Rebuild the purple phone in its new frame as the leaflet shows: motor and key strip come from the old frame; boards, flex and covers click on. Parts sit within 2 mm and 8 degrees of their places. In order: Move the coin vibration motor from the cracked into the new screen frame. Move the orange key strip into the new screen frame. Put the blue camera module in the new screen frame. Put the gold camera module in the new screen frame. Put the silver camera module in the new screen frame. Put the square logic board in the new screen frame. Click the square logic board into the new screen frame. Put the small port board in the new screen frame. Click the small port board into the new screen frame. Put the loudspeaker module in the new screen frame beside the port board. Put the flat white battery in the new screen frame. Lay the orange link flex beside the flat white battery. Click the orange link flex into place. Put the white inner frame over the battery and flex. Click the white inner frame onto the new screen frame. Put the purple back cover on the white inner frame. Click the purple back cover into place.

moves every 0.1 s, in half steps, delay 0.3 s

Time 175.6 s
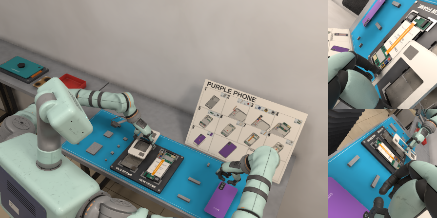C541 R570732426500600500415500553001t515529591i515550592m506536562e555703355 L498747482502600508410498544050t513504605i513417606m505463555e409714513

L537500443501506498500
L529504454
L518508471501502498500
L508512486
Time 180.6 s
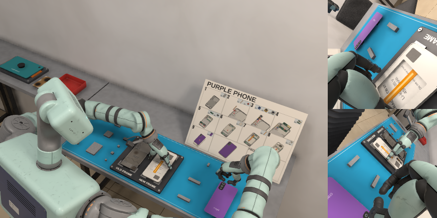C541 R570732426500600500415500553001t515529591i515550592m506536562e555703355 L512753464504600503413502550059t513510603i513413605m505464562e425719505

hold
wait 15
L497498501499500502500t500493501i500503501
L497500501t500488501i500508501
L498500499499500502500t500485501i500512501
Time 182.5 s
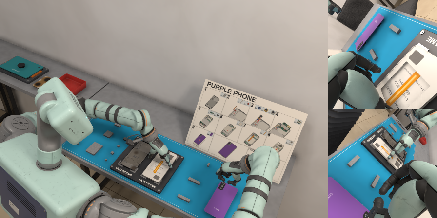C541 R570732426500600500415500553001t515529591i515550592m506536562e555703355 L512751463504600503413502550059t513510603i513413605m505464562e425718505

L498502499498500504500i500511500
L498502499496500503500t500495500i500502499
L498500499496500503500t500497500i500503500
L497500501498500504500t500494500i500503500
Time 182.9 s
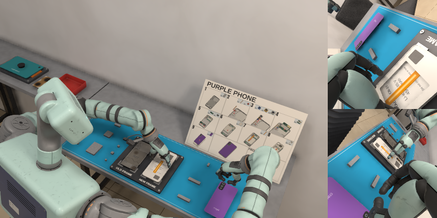C541 R570732426500600500415500553001t515529591i515550592m506536562e555703355 L512752464502600502413501550039t513496605i513425606m505464562e426718504

L497500501t501483499i501515500m500500498
L496502498t500497500i500503500m500500501
L496504498t499505500i499497500m500500501
L498506499t499509500i499493500
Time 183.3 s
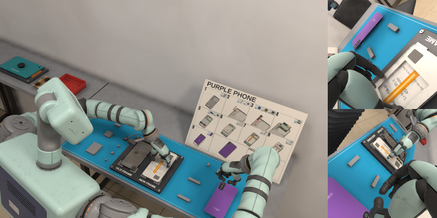C541 R570732426500600500415500553001t515529591i515550592m506536562e555703355 L513753464500600501413500550029t513489605i513430606m505464562e426718504

L498510499t499507500i499493500
L497514501499500502500t500505500i500493500
L497518501t500505500i500491500
L499522502t500506499i500490499
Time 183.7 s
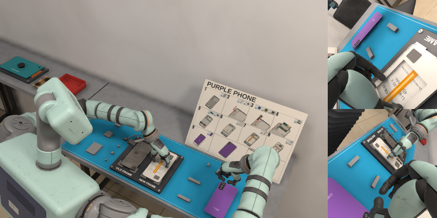C541 R569732426500600500415500553001t515529591i515550592m506536562e555703355 L512754463501600500413500550029t513490605i513433606m505464562e426719504

L499526502t500507500i500489499
L497528501i500488499
L497532501i500487500
Lt501507501i501487500
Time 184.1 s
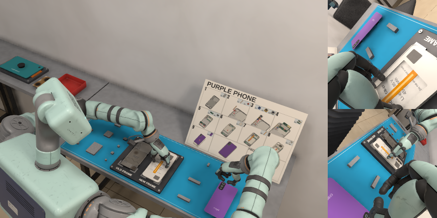C541 R569732426500600500415500553001t515529591i515550592m506536562e555703356 L513754463500600499413501550030t513492604i513433605m505464563e426719503

L496530503t501507500
L496522503i501487500
L496514503
L496504503i501488499
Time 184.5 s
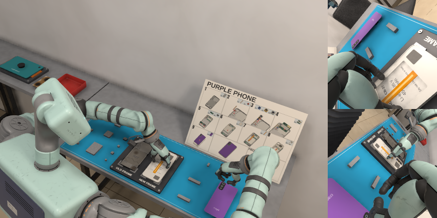C541 R569732426500600500415500553001t515529591i515550592m506536562e555703356 L513754463500600500413500549033t512492604i513430605m505464563e427719503

L497494501t501507500
L498484499i500490499e503498499
L498476499t500506500i499491499
Lt500498500i499504500
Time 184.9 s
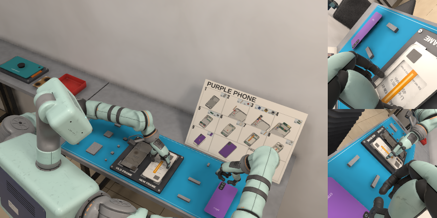C541 R570732426500600500415500553001t515529591i515550592m506536562e555703356 L512754464500600500413500550036t513494604i514426605m505464563e426719504

L496492500t499495500i499509501
Li499509501
Lt500497500
Lt500498500i500502500
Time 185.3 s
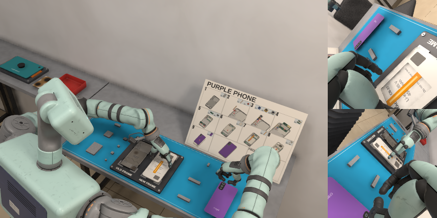C541 R570732426500600500415500553001t515529591i515550592m506536562e555703355 L513751463500600500413500550041t513497604i513423605m505464563e426718504

hold
Rt500499501i500502502
Rt500493507i498509509
Rt499479514i497524514
Rt499469513i498533510
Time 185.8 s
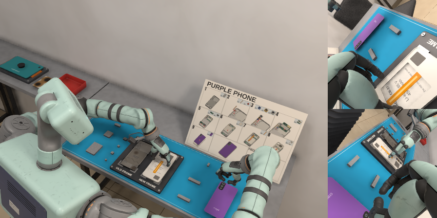C541 R570732426500600500415500553002t515529591i515550592m506536562e555703355 L513751464499600500413500550035t513493604i512428605m505464563e426717504

Rt499469506i500528503
Rt499479500i501516498
Rt499489497
hold
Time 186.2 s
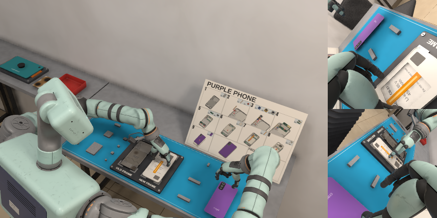C541 R570732426500600500415500553047t514500606i512583606m506537562e555703355 L513751464499600500413500550035t513493604i513428605m505464563e426718504

hold
R497514501t500501500i500499500 L481492506
R497532501 L463488514
R496548500501500498500 L447486522
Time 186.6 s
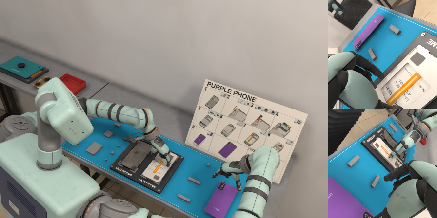C541 R570732426500600500415500553060t513490603i513588604m506537562e555703355 L513751464499600500413500550035t513493604i513428605m505464563e426718504

R496560500 L436482527
R498564499 L424478532
R498560499 L416476534500500500500
R497548501 L412476537
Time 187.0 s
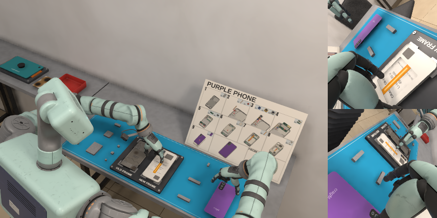C541 R570743426500600500415500553058t513491603i513587604m506537562e554709355 L502748468500600500413500549035t513493604i513428605m505464563e417716509

R496534500 L413476535
R496518498 L421478533
L431480527
L446484521
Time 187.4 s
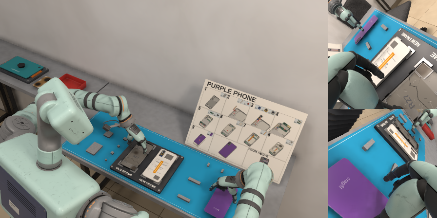C541 R570754426500600500415500553058t513491603i513587604m506537562e552715355 L484744476501600500413500549035t513493604i513428605m505464563e398712515

L462488516
L479492509
hold
hold
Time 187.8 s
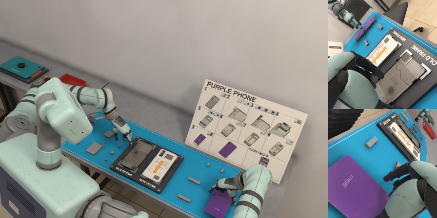C541 R570755426500600500415500553058t513491603i513587604m506537562e552716355 L472741481500600500413500549035t513493604i513428605m505464563e385709516

hold
hold
hold
hold
hold
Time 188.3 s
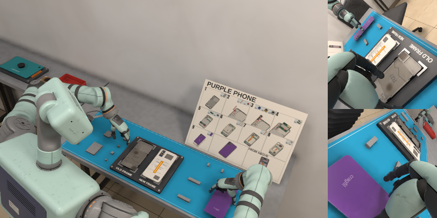C541 R570755426500600500415500553058t513491603i513587604m506537562e552716355 L472740481500600500413500549035t513493604i513428605m505464563e384708516

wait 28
R498504499502498501500
R498512499
R498512499
R498508499
R498504499
hold
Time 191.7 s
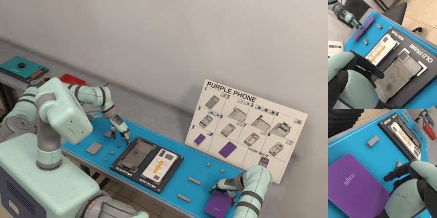C541 R570757426499600501415499553058t513491603i513587604m506537562e552717355 L472740481500600500413500549035t513493604i513428605m505464563e384708516

hold
hold
Rt500501501i500499501
Rt500506502i500494502
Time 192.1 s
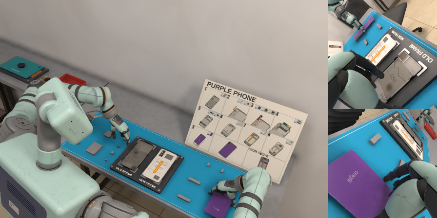C541 R570758426500600501415499553058t513491603i513587604m506537562e552718355 L472740481500600500413500549035t513493604i513428605m505464563e384708516

Rt500510502i500490502m500500499
Rt500505500i500495500m500500501
Rt500501500i500499500m499500500
Rt500504501i500496501m500500498
hold
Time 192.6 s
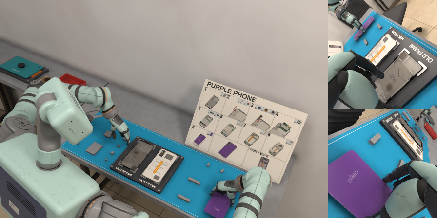C541 R570758426500600501415499553049t513497605i513581606m506537562e552718355 L472740481500600500413500549035t513493604i513428605m505464563e384708516

Rt500507501i500494501m500500497
Rm500500497
hold
Rm500500497
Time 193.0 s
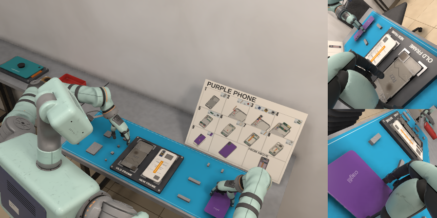C541 R570758426500600501415499553048t513498605i513580606m505537559e552718355 L472740481500600500413500549035t513493604i513428605m505464563e384708516

Ri500494501
R496494498
R496492498
R498486499
R498480499
R498474499
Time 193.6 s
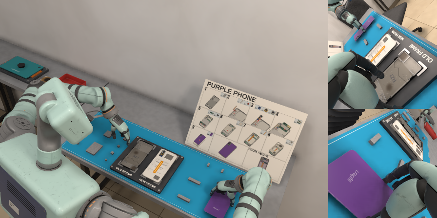C541 R570758426500600501415499553048t513498605i513581606m505537556e552717355 L472740481500600500413500549035t513493604i513428605m505464563e384708516

R496472498
R496478498
hold
hold
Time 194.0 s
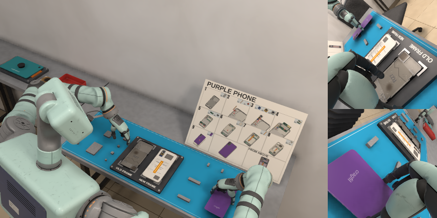C541 R570754426500600501415499553048t513498605i513581606m505537556e553715355 L472740481500600500413500549035t513493604i513428605m505464563e384708516

R497494501
R492486502
R485480508
R470482518
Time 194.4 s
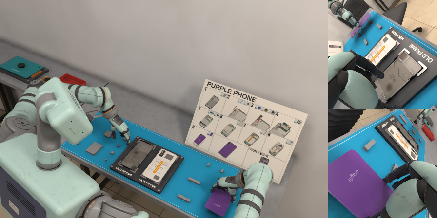C541 R570752426500600501415499553048t513498605i513581606m505537556e553714355 L472740481500600500413500549035t513493604i513428605m505464563e384708516

R454488527501498498500
R439492538
R428494545
R418496551502498501500
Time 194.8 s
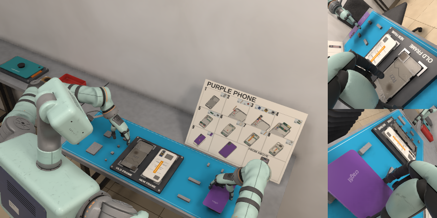C541 R565749429500600501415500552048t513498605i513581606m505537556e553714356 L472740481500600500413500549035t513493604i513428605m505464563e384708516

R414496554
R412496555
R411496556
R413496556503498499500
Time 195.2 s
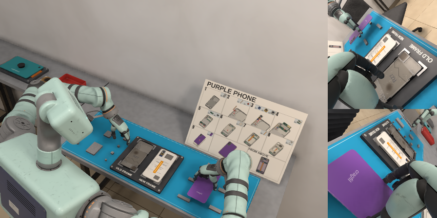C541 R549749440501600501414500551048t513498605i513581606m505537556e553717361 L472740481500600500413500549035t513493604i513428605m505464563e384708516

R414496554
R419498550
R428498545502500501500
R439500538
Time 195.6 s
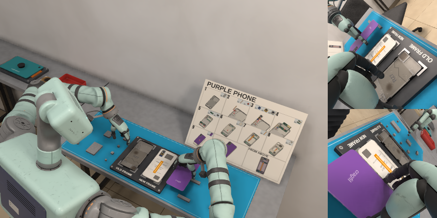C541 R530749452501600502414500550048t513498605i513581606m505537556e551720373 L472740481500600500413500549035t513493604i513428605m505464563e384708516

R450504530502498501500
R467508519e484522525
R484512509
R493508501
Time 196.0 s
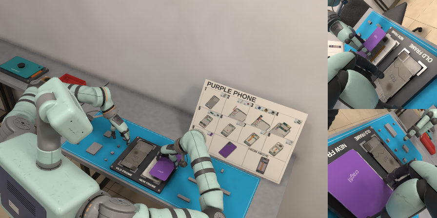C541 R515749462501600502413500550048t513498605i513581606m505537556e549723383 L472740481500600500413500549035t513493604i513428605m505464563e384708516

R498500499503500499500
hold
hold
R499502497
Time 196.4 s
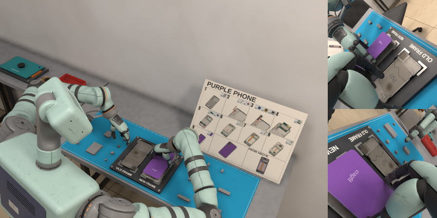C541 R512752464501600503413499549048t513498605i513581606m505537556e547726385 L472740481500600500413500549035t513493604i513428605m505464563e384708516

R499506497
R499506497499500502500
R499506497
R498506499
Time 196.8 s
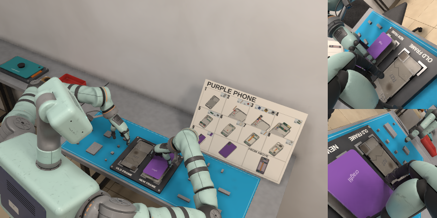C541 R512752464501600503413499549048t513498605i513581606m505537556e547726384 L472740481500600500413500549035t513493604i513428605m505464563e384708516

R498504499
R499502497
R499502497
hold
